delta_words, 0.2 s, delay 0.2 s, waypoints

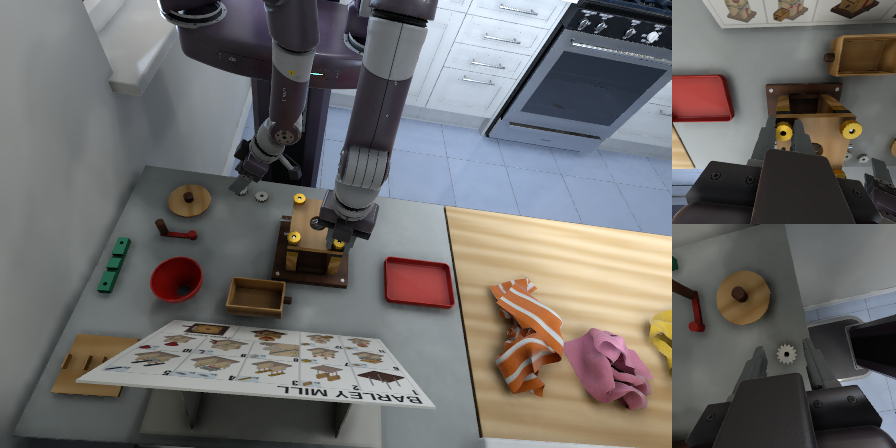R -142 664 555, -49 87 5, 9 -1 100, 52. L 93 573 339, 0 100 -1, -97 0 26, 25. Base. Camera 716, 12 83 55, 99 -15 0

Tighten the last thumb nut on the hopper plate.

R right 1 up 1 cw 1 L right 2 away 4 cw 50 tipright 1 close 25 B500500500
